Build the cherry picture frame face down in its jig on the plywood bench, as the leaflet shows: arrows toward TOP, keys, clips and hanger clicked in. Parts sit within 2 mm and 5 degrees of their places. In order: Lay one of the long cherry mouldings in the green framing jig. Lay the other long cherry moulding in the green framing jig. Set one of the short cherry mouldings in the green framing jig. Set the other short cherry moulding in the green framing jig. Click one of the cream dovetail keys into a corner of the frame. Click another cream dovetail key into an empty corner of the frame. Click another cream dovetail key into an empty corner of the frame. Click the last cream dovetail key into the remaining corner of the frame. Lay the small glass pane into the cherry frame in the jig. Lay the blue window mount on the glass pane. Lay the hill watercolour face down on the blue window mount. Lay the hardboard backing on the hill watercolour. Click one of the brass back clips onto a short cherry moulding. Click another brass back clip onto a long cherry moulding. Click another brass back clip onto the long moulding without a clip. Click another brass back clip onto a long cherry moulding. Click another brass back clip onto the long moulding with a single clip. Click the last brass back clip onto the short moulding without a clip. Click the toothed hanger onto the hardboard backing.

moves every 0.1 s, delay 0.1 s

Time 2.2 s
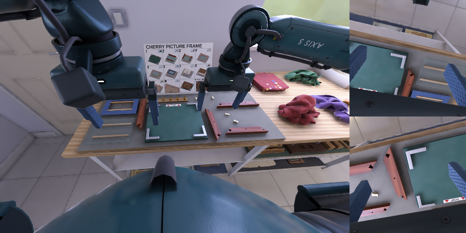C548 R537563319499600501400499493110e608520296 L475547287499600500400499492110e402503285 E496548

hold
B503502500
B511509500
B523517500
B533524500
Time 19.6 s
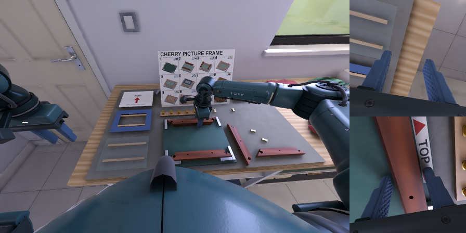C548 R530613344499600501492499600045e595546305 L413578295499600499401499488046e368532237 E496548

R501491500
R502477499
R513471494500501500504
R530477485
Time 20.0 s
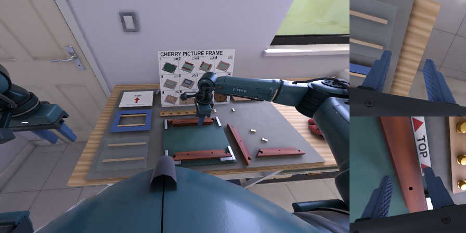C548 R533606343499600501493499600049e598542304 L413578295499600499401499488046e368532237 E496548

R545486479
R552494476e543491466
R553499474
R553500474 L500500500
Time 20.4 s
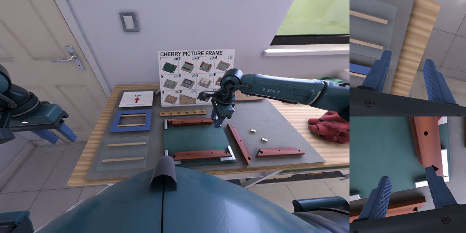C548 R551602335499600502493498600049e611539294 L413578295499600499401499489046e368532237 E496548

R554501474
R554500474499501500500
R554500473
R553500474
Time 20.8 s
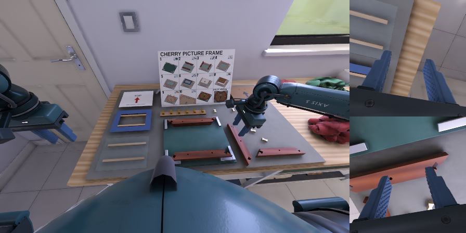C548 R574602324499600502494498600049e627538274 L413578295499600500401499488046e368532237 E496548

R553500475
R554500475
R554502474
R551503475
